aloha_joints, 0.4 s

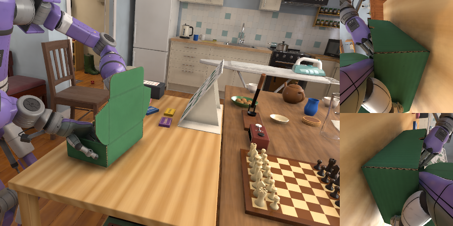R joints 65 54 -76 110 1 -27 -6, 530 -138 821, 79 -16 -60, 17 99 -4, 4, tips 11 36 123, 21 55 123, 4 56 123, -13 56 121. L joints 80 48 -90 99 22 -12 -25, 555 80 821, 80 -7 -60, 10 99 2, 4, tips 11 -34 124, 21 -53 124, 4 -53 124, -13 -54 122. Torso joints 437. Base. Camera 868 -708 1230, -20 91 -36, 96 26 11
[1.398, 0.830, -1.563, 1.729, 0.392, -0.201, -0.428, 0.04, 0.011, -0.034, 0.124, 0.021, -0.053, 0.124, 0.004, -0.053, 0.124, -0.013, -0.054, 0.122, 1.137, 0.941, -1.320, 1.915, 0.018, -0.467, -0.097, 0.05, 0.011, 0.036, 0.123, 0.021, 0.055, 0.123, 0.004, 0.056, 0.123, -0.013, 0.056, 0.121, 0.437, 0.000, 0.000, 0.000]

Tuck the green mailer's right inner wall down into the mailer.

[1.399, 0.827, -1.564, 1.731, 0.393, -0.197, -0.429, 0.00, 0.013, -0.062, 0.113, 0.020, -0.045, 0.119, 0.004, -0.047, 0.121, -0.012, -0.050, 0.120, 1.135, 0.936, -1.318, 1.916, 0.017, -0.465, -0.095, 0.00, 0.010, 0.060, 0.113, 0.020, 0.045, 0.119, 0.005, 0.052, 0.121, -0.012, 0.053, 0.120, 0.437, 0.000, 0.011, -0.016]
